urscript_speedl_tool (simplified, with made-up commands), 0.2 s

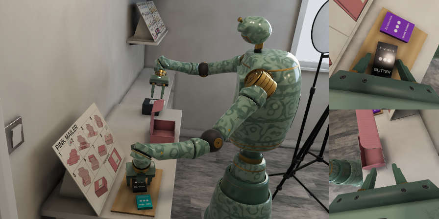R -6 560 1603, -9 79 -61, -99 -4 10, 44. L -55 728 998, -7 91 42, 98 -1 18, 72. Base. Camera 1551, 3 37 93, 100 -7 0

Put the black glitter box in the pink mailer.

right: speedl(in_tool([0.000, 0.000, 0.000, 0.00, 0.00, 0.00]), a=5)
right: rq_move(154)
left: speedl(in_tool([0.000, 0.000, 0.000, 0.00, 0.00, 0.00]), a=5)
left: rq_move(87)
set_base([0.000, 0.000, 0.00])
